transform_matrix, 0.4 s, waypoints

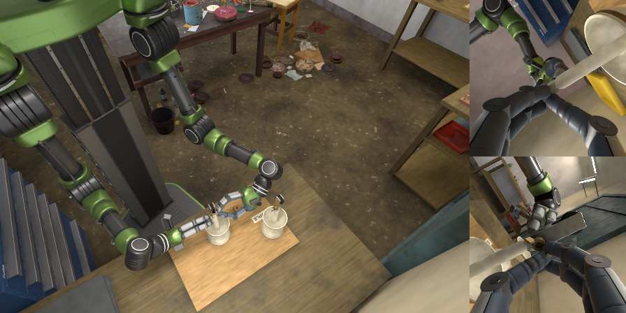R 505 -20 1024, 40 91 10, 28 -23 93, 0, tips 0 -5 145, 12 5 146, -12 2 145. L 515 41 1019, -41 -91 -4, 60 -24 -76, 0, tips 0 7 144, 12 -5 145, -12 -8 146. Base. Camera 826 -237 1890, -40 45 -80, 76 65 -1
right matrix: -0.873 0.281 0.398 0.505 0.343 -0.227 0.912 -0.020 0.346 0.933 0.102 1.024; gripper: 0.000; thumb: 0.000 -0.005 0.145; index: 0.012 0.005 0.146; middle: -0.012 0.002 0.145
left matrix: -0.687 0.602 -0.407 0.515 0.334 -0.235 -0.913 0.041 -0.645 -0.763 -0.040 1.019; gripper: 0.000; thumb: 0.000 0.007 0.144; index: 0.012 -0.005 0.145; middle: -0.012 -0.008 0.146
base: 0.000 0.000 0.000

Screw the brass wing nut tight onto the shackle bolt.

right matrix: -0.874 0.278 0.399 0.505 0.343 -0.228 0.911 -0.022 0.344 0.933 0.104 1.024; thumb: 0.000 -0.009 0.145; index: 0.012 0.008 0.146; middle: -0.012 0.006 0.145
left matrix: -0.687 0.602 -0.407 0.515 0.334 -0.235 -0.913 0.040 -0.645 -0.763 -0.040 1.019; thumb: 0.000 0.005 0.144; index: 0.012 -0.004 0.145; middle: -0.012 -0.004 0.145
